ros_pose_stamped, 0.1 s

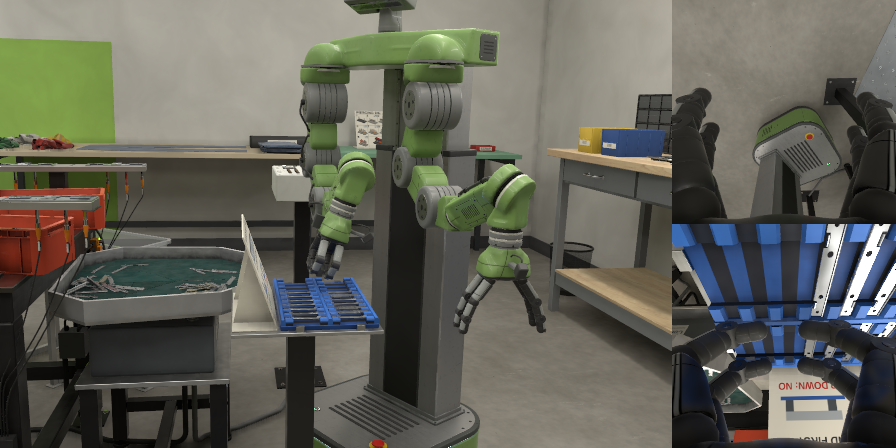R 330 97 122, 29 -17 -94, 52 85 0, 24, tips 19 -20 130, 18 20 131, -18 20 130, -18 -19 130. L 245 540 113, 0 0 -100, 83 -56 0, 126, tips 18 74 147, 18 -74 147, -18 -74 147, -18 74 147. Base. Camera 1234 1228 514, -63 -75 -18, -77 64 2
right_pose: {position: {x: 0.3295, y: 0.0966, z: 0.1220}, orientation: {x: 0.267, y: 0.948, z: -0.045, w: 0.167}}
right_gripper: {position: 0.0242}
right_thumb: {thumb_x: 0.0188, thumb_y: -0.0204, thumb_z: 0.1304}
right_index: {index_x: 0.0184, index_y: 0.0198, index_z: 0.1305}
right_middle: {middle_x: -0.0184, middle_y: 0.0196, middle_z: 0.1302}
right_ring: {ring_x: -0.0184, ring_y: -0.0193, ring_z: 0.1304}
left_pose: {position: {x: 0.2452, y: 0.5404, z: 0.1134}, orientation: {x: 0.883, y: 0.470, z: 0.000, w: 0.001}}
left_gripper: {position: 0.1261}
left_thumb: {thumb_x: 0.0184, thumb_y: 0.0740, thumb_z: 0.1466}
left_index: {index_x: 0.0184, index_y: -0.0741, index_z: 0.1465}
left_middle: {middle_x: -0.0184, middle_y: -0.0741, middle_z: 0.1465}
left_ring: {ring_x: -0.0184, ring_y: 0.0741, ring_z: 0.1465}
base: {forward: 0.0000, left: 0.0000, turn_left: 0.000}

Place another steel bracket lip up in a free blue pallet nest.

right_pose: {position: {x: 0.3364, y: 0.0311, z: 0.1228}, orientation: {x: 0.268, y: 0.948, z: -0.048, w: 0.167}}
right_gripper: {position: 0.0247}
right_thumb: {thumb_x: 0.0188, thumb_y: -0.0207, thumb_z: 0.1305}
right_index: {index_x: 0.0184, index_y: 0.0204, index_z: 0.1305}
right_middle: {middle_x: -0.0184, middle_y: 0.0199, middle_z: 0.1301}
right_ring: {ring_x: -0.0184, ring_y: -0.0195, ring_z: 0.1303}
left_pose: {position: {x: 0.2452, y: 0.5398, z: 0.1140}, orientation: {x: 0.883, y: 0.470, z: 0.000, w: 0.000}}
